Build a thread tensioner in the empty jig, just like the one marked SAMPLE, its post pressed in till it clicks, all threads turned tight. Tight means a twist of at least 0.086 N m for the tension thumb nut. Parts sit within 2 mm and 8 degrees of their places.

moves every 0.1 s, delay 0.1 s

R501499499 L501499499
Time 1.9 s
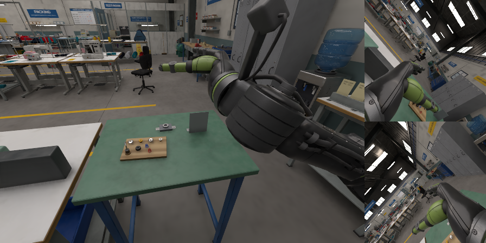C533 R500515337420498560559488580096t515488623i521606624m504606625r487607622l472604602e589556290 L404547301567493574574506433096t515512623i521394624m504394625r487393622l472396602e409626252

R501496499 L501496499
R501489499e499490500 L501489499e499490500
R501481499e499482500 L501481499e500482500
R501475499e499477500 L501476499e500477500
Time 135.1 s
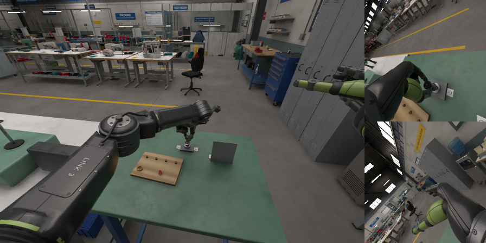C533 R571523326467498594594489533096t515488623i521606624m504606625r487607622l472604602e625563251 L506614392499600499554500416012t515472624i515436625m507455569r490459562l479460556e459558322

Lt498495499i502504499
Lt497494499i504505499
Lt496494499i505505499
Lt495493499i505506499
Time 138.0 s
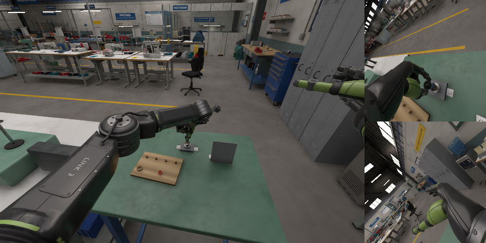C533 R571523326467498594594489533096t515488623i521606624m504606625r487607622l472604602e625563251 L506614392499600499554500416004t503467625i527442626m507455569r490459562l479460556e459558322

Lt496501500i503497500
Lt501504500i500495500
Lt507507500i493493500
Lt513507500i488493500
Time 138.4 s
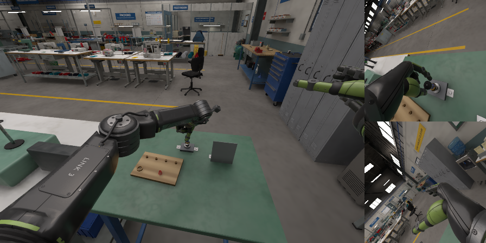C533 R571523326467498594594489533096t515488623i521606624m504606625r487607622l472604602e625563251 L506614392499600499554500416006t499468625i530439626m507455569r490459562l479460556e459558322

Lt513506500i487495500
L499499499t509501499i492500499
Lt504496499i497505499
Lt502493499i500507499
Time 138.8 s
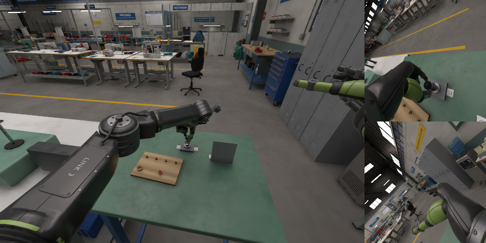C533 R571523326467498594594489533096t515488623i521606624m504606625r487607622l472604602e625563251 L506614392499600499554500416016t514475625i516433626m507455569r490459562l479460556e459558322

Lt500493499i501507499
Lt499494499
Lt498495499i502505499
Lt496494499i503505499
Lt495493499i505505499
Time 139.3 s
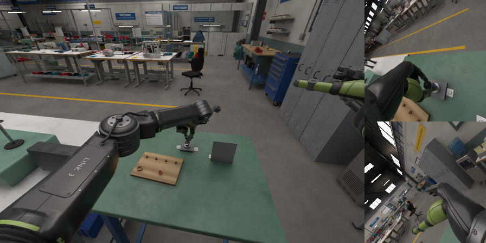C533 R571523326467498594594489533096t515488623i521606624m504606625r487607622l472604602e625563251 L506614392499600499554500416011t514472624i516437625m507455569r490459562l479460556e459558322

Lt494492499i505506499
Lt495491499i505507499
Lt496491499i504507499
Lt497491499i503507499
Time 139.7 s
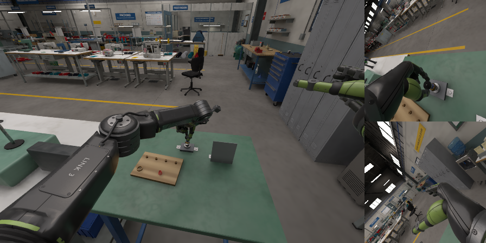C533 R571523326467498594594489533096t515488623i521606624m504606625r487607622l472604602e625563251 L506614392499600499554500416008t507470625i523439626m507455569r490459562l479460556e459558322

Lt497496500i503503500
Lt497499500i504500500
Lt496501500i504498500
Lt498502500i501496500
